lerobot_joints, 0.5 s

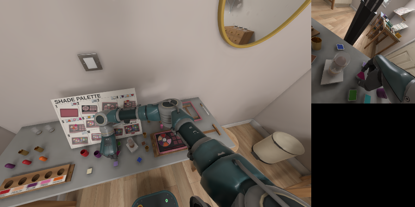R joints 71 -1 -97 72 110 -87 -107, 375 148 23, 0 1 -100, -100 5 0, 11, tips 15 29 125, 15 66 125, 6 43 71, -10 40 63, -21 39 57. Torso joints 706. Base. Camera 133 -18 628, 68 -15 -72, -22 -98 0
{"j1.pos": 70.8, "j2.pos": -0.9, "j3.pos": -97.2, "j4.pos": 71.5, "j5.pos": 109.7, "j6.pos": -86.9, "j7.pos": -106.8, "grip.pos": 11, "thumb_x.pos": 15.2, "thumb_y.pos": 28.6, "thumb_z.pos": 124.6, "index_x.pos": 15.1, "index_y.pos": 65.6, "index_z.pos": 125.2, "middle_x.pos": 6.0, "middle_y.pos": 43.4, "middle_z.pos": 71.1, "ring_x.pos": -9.6, "ring_y.pos": 40.4, "ring_z.pos": 63.4, "little_x.pos": -21.4, "little_y.pos": 39.1, "little_z.pos": 57.1, "t1.pos": 706.2, "forward.pos": 0.0, "left.pos": 0.0, "turn_left.pos": 0.0}

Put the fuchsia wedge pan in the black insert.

{"j1.pos": 72.8, "j2.pos": 16.3, "j3.pos": -96.2, "j4.pos": 103.4, "j5.pos": 108.2, "j6.pos": -74.6, "j7.pos": -81.1, "grip.pos": 0, "thumb_x.pos": 15.3, "thumb_y.pos": 31.9, "thumb_z.pos": 124.6, "index_x.pos": 15.2, "index_y.pos": 62.4, "index_z.pos": 125.0, "middle_x.pos": 5.8, "middle_y.pos": 43.3, "middle_z.pos": 70.9, "ring_x.pos": -9.7, "ring_y.pos": 40.6, "ring_z.pos": 63.7, "little_x.pos": -21.1, "little_y.pos": 39.1, "little_z.pos": 57.7, "t1.pos": 706.1, "forward.pos": -0.1, "left.pos": -0.1, "turn_left.pos": 0.0}
